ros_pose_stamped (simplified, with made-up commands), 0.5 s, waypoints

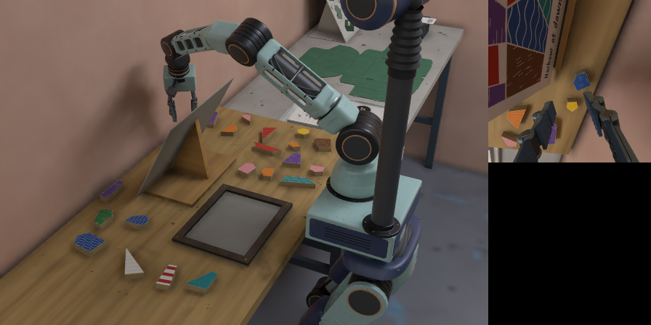R 663 -177 115, 12 -24 -96, 87 49 -2, 49. Base. Camera -345 1352 1086, 39 -75 -54, -89 -46 -1
pose: {position: {x: 0.6630, y: -0.1771, z: 0.1147}, orientation: {x: 0.499, y: 0.856, z: -0.076, w: 0.113}}
gripper: {position: 0.0486}
base: {forward: 0.0000, left: 0.0000, turn_left: 0.000}

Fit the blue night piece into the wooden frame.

pose: {position: {x: 0.6915, y: -0.1742, z: 0.0342}, orientation: {x: 0.426, y: 0.891, z: -0.072, w: 0.138}}
base: {forward: -0.0003, left: -0.0001, turn_left: 0.000}
